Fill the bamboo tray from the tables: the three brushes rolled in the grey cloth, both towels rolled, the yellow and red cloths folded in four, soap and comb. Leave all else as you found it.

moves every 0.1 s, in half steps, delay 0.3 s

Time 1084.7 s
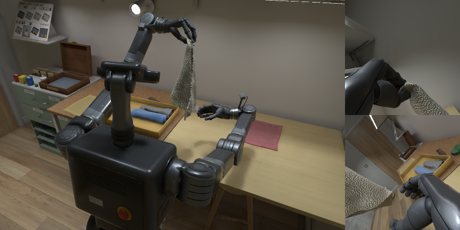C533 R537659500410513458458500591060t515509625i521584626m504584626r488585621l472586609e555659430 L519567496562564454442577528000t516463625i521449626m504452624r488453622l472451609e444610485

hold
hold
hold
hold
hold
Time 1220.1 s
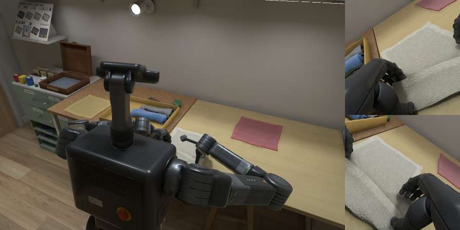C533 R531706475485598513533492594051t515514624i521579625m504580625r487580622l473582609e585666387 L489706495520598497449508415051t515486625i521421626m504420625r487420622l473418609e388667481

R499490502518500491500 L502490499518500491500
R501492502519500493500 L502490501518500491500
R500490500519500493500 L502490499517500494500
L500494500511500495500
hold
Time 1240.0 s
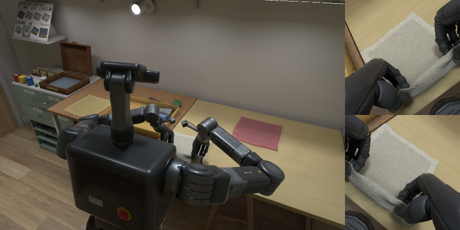C533 R525702472468590472523536590004t515537625i521557626m504555625r487549622l473551609e581662400 L493702486499590457445464425005t515465624i521446625m504446625r487451622l473450610e402663486

hold
hold
hold
R499498496 L498498499
hold
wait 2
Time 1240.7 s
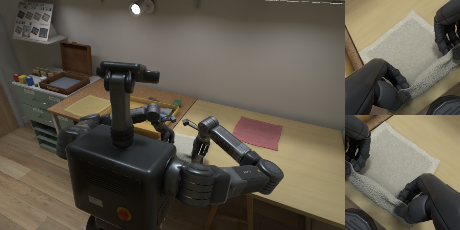C533 R525702472467590471523537590004t515537625i521557626m504555625r487549622l473551609e581662400 L493702487499590457445463425005t515465624i521446625m504446625r487451622l473450610e402663486

R501500502 L500500500
R503504505 L501502504
R504506507 L504506507
R504506507 L504506507
R504504507 L504506507
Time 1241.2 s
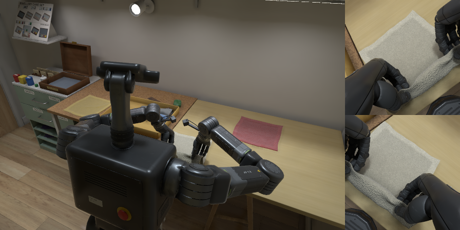C533 R525702472467590471523537590004t515537625i521557626m504555625r487549622l473551609e581662400 L493702487499590457445463425005t515465624i521446625m504446625r487451622l473450610e402663486

R503506505 L503504505
R501506504502500499500 L503506505502500499500
R501508504503500497500 L503508503504500499500
R501508504505500497500 L503510503506500498500
R503508503 L501508502
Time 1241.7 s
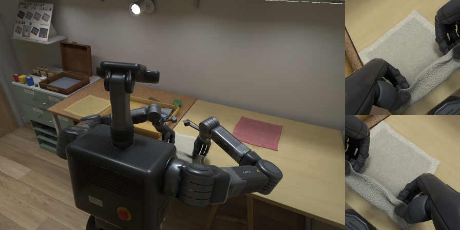C533 R526704474468590471523537590004t515537625i521557626m504555625r487549622l473551609e581663401 L495704489499590457445463425005t515465624i521446625m504446625r487451622l473450610e403664486

R502504501504500499500 L501504502
hold
hold
hold
R498498499504502499500t500501500i500501500m500501500r500503501l499503501 L499498498505500497500t500499500i500498501m500499501r500497500l499497500
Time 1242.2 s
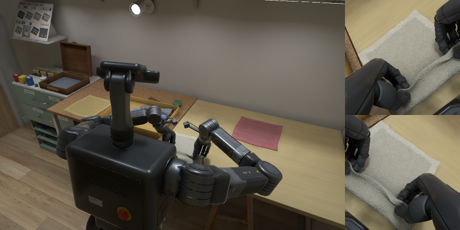C533 R527706475469591474523534591004t515537625i521557626m504555625r487549622l473551609e581664400 L495706490500591459445466424005t515465624i521446625m504446625r487451622l473450610e403665486

R498498501508502498500t499492500i500509500m500511501r500510501l498509502 L500498500509498494500t500508500i500489501m500489501r500491501l497486501
R500498500512502497500t499481500i500519500m500521500r500521501l498523501 L500498500511498493500t500517500i500479500m500479500r499472502l498478501
R501498502512502497500t500479499i500520499m500518499r500523500l500525500 L500496500511498493500t500519500i499480500r499470501l500476500
R501498502512502497500m500515499 L500498500511498493500i500484500m500484500r500479499l501484499
R499498502512500497500r500511499l501510499 L500498500511498493500i500492500m500492500l501490499
R500498500511500495500t500497500r500507499l501505499 L500500500511498493500l501494499
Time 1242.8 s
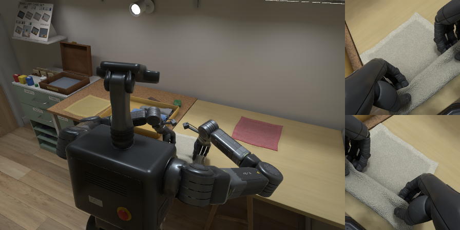C533 R527706476470593480525528593028t515526625i521569626m504569626r487563623l470566611e581665398 L495706490503593464445472422029t515475625i521432626m504432626r487435624l470434611e401666485

R500498500512502497500 L500498500511500493500
R500498500512502497500 L500498500509500494500
R501498502514502496500 L500498500511498493500
R499496502519500493500 L500496500516498492500e487502497
R498494501524500490500e506504484 L500494500524500490500
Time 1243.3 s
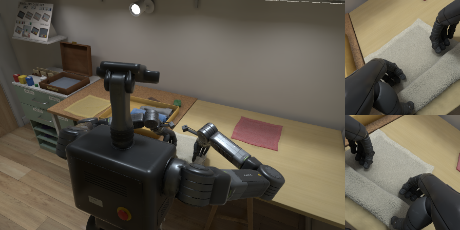C533 R527706477473595488526519595050t515514624i521579625m504579625r487579622l472582610e582665396 L496706491509596472444481419050t515485625i521420626m504421626r487420622l472419609e399667484

R498494499528500487500 L500492500528500489500
R500492500528500487500 L502492499528500487500
R498494501528500489500 L500494500528500487500
R499492502528500489500 L500494500528500487500
R498492501524500490500 L499492498524500490500
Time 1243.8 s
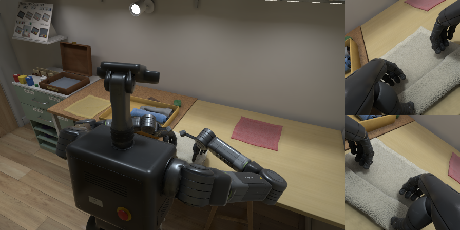C533 R527706478479598505527501596050t515514624i521579625m504579625r487580621l472582609e583667393 L496706492517598487444499417050t515486625i521420626m504420626r487420622l472418609e395668483

R498490499520500491500 L501490498520500491500
R499490498518500491500 L501490498519500493500
R498490499518500491500 L499492498518500491500
R498490501518500491500 L499492498518500491500
R498492499519500493500 L499492498518500491500e494506493
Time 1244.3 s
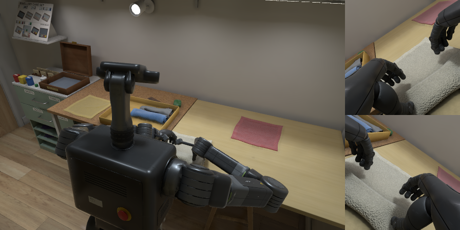C533 R527704479490596527526477594050t515514624i521579625m504579625r487580621l472582609e582671387 L497704493527596509445523420050t515486625i521420626m504420626r487420622l472418609e392673479

Le498502499
R499496498
L500496500
hold
hold
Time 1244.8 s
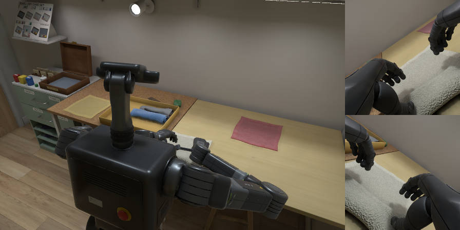C533 R527702480495592539524463590050t515514624i521579625m504579625r487580621l472582609e582674385 L498702493533592521447537424050t515486625i521420626m504420626r487420622l472418609e390674478

hold
R498494494488502503500t500498500i500502500m500503500r500502500l500502500e505484513 L497494495491498506500t500502500i500498500m500498500r500498500l500498500
R497490488477502506500t500494500i500506500m500506500r500506500l500505500 L494490491481498513500t500506500i500494500m500494500r500494500l501496500
R496484486471502508500 L491484490473498517500
R498488484469500508500 L491488488473500517500
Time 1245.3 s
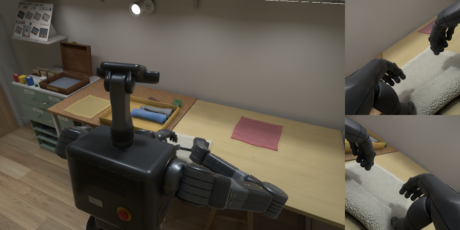C533 R527702480495592539525463590050t515514624i521579625m504579625r487580621l472582609e582674385 L498702493533592521447537424050t515486625i521420626m504420626r487420622l472418609e390674478

R495492481473500509500l500501500 L490490486477500514500l500498500
R493496479479500507500 L490498484480500511500l500498500
R491500480481500507500 L489500482482500509500
R491500480483500506500 L489500482481500507500l500499500
R491502480484500508500 L490502484483500506500
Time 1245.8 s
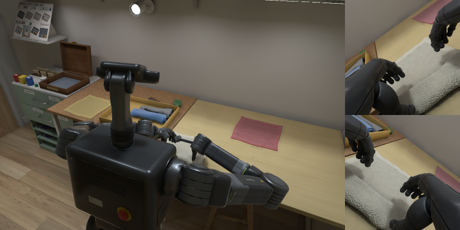C533 R527700476489598518527486595061t515509624i521585625m504585625r487586621l472587609e583668390 L495700491521598503445515418062t515491625i521415626m504415626r487415622l473414609e394669482

R491502480484500508500 L490502484484500508500
R493502479481500507500 L489502482484500508500
R493502481483500506500 L489502482483500506500
R494506485 L492506486
R495508489 L494510491e496498499
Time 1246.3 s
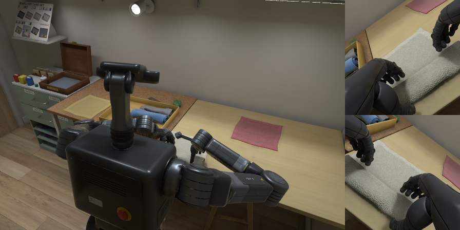C533 R524701471482598503528502596062t515508624i521585625m504585625r487586621l472588609e583667391 L493701486514598489444498417062t515492625i521415626m504415626r487415622l473412609e394668483

R496510491 L496512493
R496510493 L497510495
R497512495 L496510493
R497512495502500499500 L496510493502500499500
R497510495 L496512493
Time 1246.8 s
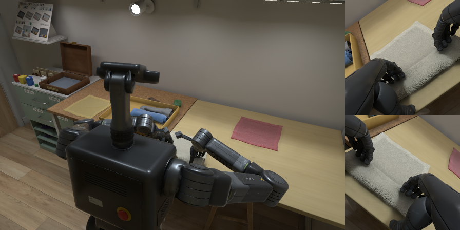C533 R523703467479598496528510596062t515508624i521585625m504585625r487586621l472588609e583667391 L491704483511598481444490417062t515492625i521415626m504415626r487415622l473412609e394668483

R496510493e503500495 L496512493502500499500
R495508489505500497500 L496510491506500498500
R495506487509500496500 L493508487510500497500r500499499
R492504486511500495500 L492506486511500495500
R492504486511500495500 L492506484509500496500
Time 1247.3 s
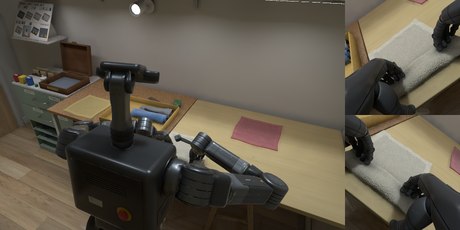C533 R522706466479598497528509596062t515508624i521585625m504585625r487586621l472588609e583668390 L490706482511598483444492417062t515492625i521414626m504415626r487415622l473412609e393669482

R492504486511500495500 L492506484509500496500
R494504485511500495500r500499500 L492506484511500495500m500501500r501500500
R494504485511500495500 L492506484511500495500r501500501
R492504486511500495500 L494506483511500495500m500502500
R492504486511500495500 L494506483511500495500i500501500
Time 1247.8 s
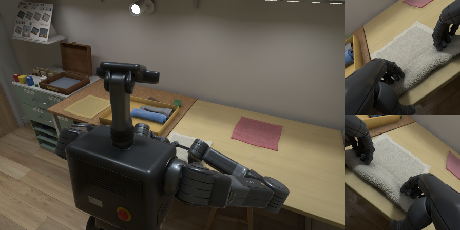C533 R521708463484599507528498596062t515508624i521585625m504586625r487586621l472588609e583671386 L489708479515598492444502417063t515492625i521414626m504414625r487414621l473412609e390672479

R492504486511500495500 L492506484511500495500i500501499m500502499r500501500
R494504485511500495500 L492506484511500495500
R494504485511500495500m500499501 L492506484511500495500m500502500
R492506486517500494500 L492508484517500494500i499501500m500502500r499501500
R492508486522500490500r501499501 L492508484522500490500e485514481
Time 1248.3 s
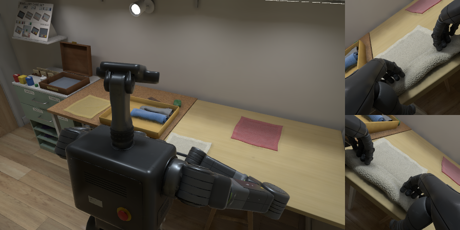C533 R519709461488598516527488595062t515508624i521585625m504586625r487586621l472588609e582673383 L487709476520598501445512418063t515492625i521415626m504414625r488413622l473412609e388675477

R492510486526500487500 L492512484526500489500
R494510485528498487500 L492512484526500489500m500502500
R494512485528498489500 L492512486526502489500
R494512485528500489500m500499499r499500499e492520471 L492512486528502489500
R493512487526500487500e490520476 L492512486528500489500
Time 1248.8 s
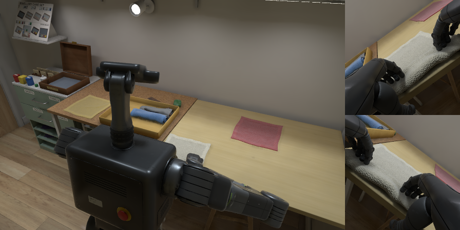C533 R518710458496595531526471592062t515508624i521585625m504586626r488586622l472588609e581677377 L486710473527595517446529421062t515492625i520415625m504415625r487414622l473412609e385678473

R493512487526500487500e487520474 L492514486526500489500i501500501
R495510487526500487500i499500501e486518471 L492512486526500487500
R495512487528498489500m500499500e487518472 L490514486528502489500m500501501
R493512487528498489500e488518476 L492514486528502489500
R495512487526500487500i500499500 L493514487526500489500r501501500
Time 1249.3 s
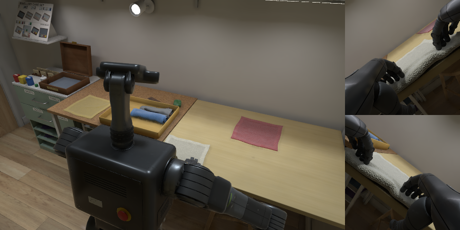C533 R517713455506586552521449583062t515508624i521586625m504586625r487586621l472588609e578682370 L484713471536586537450551431062t515492625i521415625m504415625r487414622l473412609e381684466

R496506493516500492500i500498500 L496508491516500492500i500502500m500502500
Rm500498500
L500502500
R500500500i500498500
R500500500 Li500503500
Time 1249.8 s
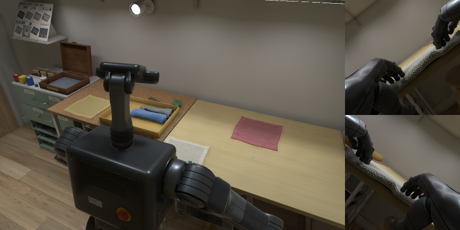C533 R516715453513571569514430570063t515508624i521586626m504586625r487586621l472588609e575687365 L483715468544571554455570444063t515492625i521414626m504415626r488414622l473412609e378688460

Rt500506500i500496500m500494500r500494500l500495500 L501500502t500495500i500504500m500506500r500506500l500506500
R501496504t500512500i500491500m500489500r500489500l500489500 L501498504t500489500i500510500m500512500r500511500l500511500
R501494504t500512500i500489500m500488500r500488500l500489500 L503496503t500489500i500511500m500513500r500512500l500511500
R501494504t500511500i500489500m500488500r500488500l500490500 L503496503t500489500i500511500m500513500r500512500l500511500
R501496504t500510500i500488500m500487500r500488500l500489500 L503498503t500490500i500512499m500501499r500512500l500511500
R502496506t500509500i500486499m500487499r500488500l500489500 L501498504t500490500i500514499r500513500l500511500
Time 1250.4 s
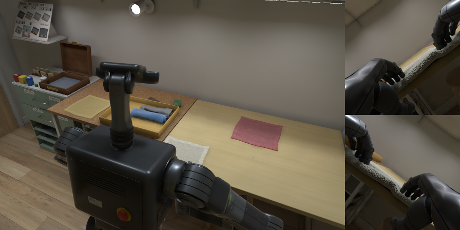C533 R516714453513571569514430570050t515515624i521582626m504580626r487579621l472580610e575687365 L483714469545571554455570444051t515485625i521418626m504420626r488421622l473420609e378688460

R501498504t500510500i500485499m500486499r500487500l500489500 L501498504t500490500i500514499r500513499l500512500
R501500504t500510500i500485499m500500499r500494500l500494500 L501498504t500489500i499501500r500502499l500505500
R501500504t500502499i500496499m500497499r501495499 L503500503t500497499i499503499m500503500r500501499l500497500
R501500504t501507498i500492498m500494498r501494499l500496500 L503500503t501493497i499507498m500507499r500502499l500496500
R501500504t501512496i499489497m500491499r500493499l500496500 L504496507t501489496i500512498m500509499r500503499
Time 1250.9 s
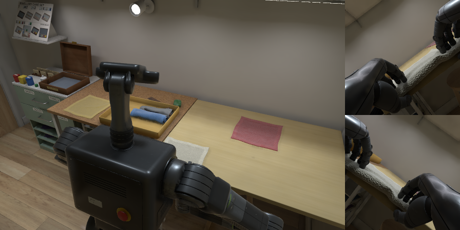C533 R516712455513571569514430570019t515531625i521566626m504566626r487563623l472563610e575686366 L484712470545571554455570445027t515469625i522431626m504423625r488434622l472438609e379688461

R501498504i499489497 L503496505t501489496
R501498504 L502496506
R502498501t501508497i500491497m501494498r501496499l500498500 L501496504m500503500l500501500
R502498501 L501496502i499508498
R501498502 L501496502t500496499
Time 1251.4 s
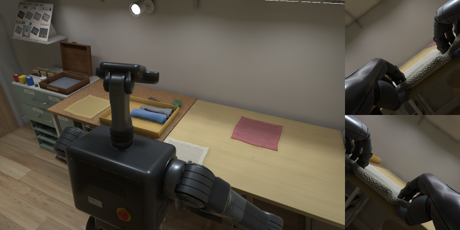C533 R516711456513571569514430570008t515538623i521562626m504562626r487559622l472559610e575686366 L485712470545571554455570444013t516460622i521435625m504430625r488435621l472434610e379688461

R501496502 L501494502l500501500
R501496502 L501494504t500495499m500502499
R501494502 L501494504i500507498l500502500
R501494504 L503494503
R501494504 L502492501m500502500
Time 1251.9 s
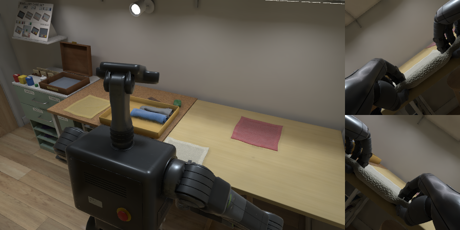C533 R516710456513572569514430570006t516539622i521561625m504560625r488557622l472557610e575686367 L485711471544572554455570444010t516459621i521436625m504432625r488435621l472435610e379687462

R501494502 L502492501i500508498
R501494502 L501494502e504494507
R501494502 L501494502t500495498
R501494502 L501494502t500494498i499508498m500502499l500501500
hold
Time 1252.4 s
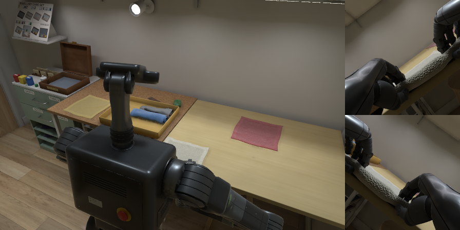C533 R516709457513572568514430570006t516539622i521560625m504560625r488556622l472557610e576686367 L485709471544572554455570444009t516459622i521437625m504433625r488435621l472437609e380687462

L500498500
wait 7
R501492504493500504500 L501492504493500504500
R504486507485500506500 L502486508486500508500
R506482509482500509500 L504482509482500509500m500502500
R506484509480500509500e514480523 L504484507480500509500
